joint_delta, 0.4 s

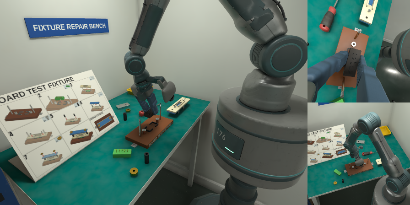R joints 27 39 117 -22 41 -48, 366 -242 112, -35 -10 -93, -61 78 15, 30. Torso joints 258. Base. Camera 589 408 483, -29 -85 -43, -95 32 0

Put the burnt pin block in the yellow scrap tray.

R517446495515553458497 B500500500
